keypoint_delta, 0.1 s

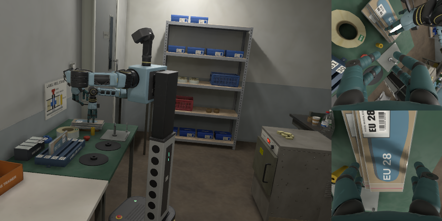R -521 635 2054, 0 100 0, -8 0 100, 112, tips 19 -66 131, 19 66 131, -19 67 131, -19 -66 131. L -534 441 1840, 23 85 47, 55 -51 66, 26, tips 19 21 131, 19 -21 131, -19 -21 131, -19 21 132. Base. Camera 1533, 2 25 97, 100 -8 0

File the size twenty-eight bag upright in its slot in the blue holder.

R504516500502500500502501500t500503500i500497500m500497500r500503500 L512494511503490510516496505t500500500i500500500m500500500r500500500 B500500500
